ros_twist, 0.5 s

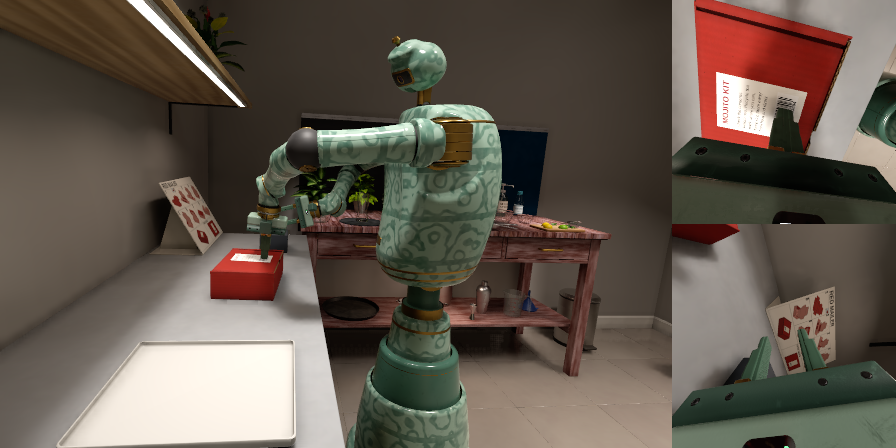R 473 -294 159, 97 0 -26, 26 0 97, 38. L 486 -24 88, 9 -9 -99, -100 0 -9, 0. Base. Camera 335 1101 384, -5 -98 -17, -100 4 5

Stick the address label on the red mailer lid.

right_twist: {linear: {x: 0.000, y: 0.000, z: 0.000}, angular: {x: 0.00, y: 0.00, z: 0.00}}
right_gripper: {position: 0.038}
left_twist: {linear: {x: -0.003, y: 0.045, z: 0.090}, angular: {x: 0.00, y: 0.00, z: 0.00}}
left_gripper: {position: 0.015}
cmd_vel: {linear: {x: 0.000, y: 0.000}, angular: {z: 0.000}}
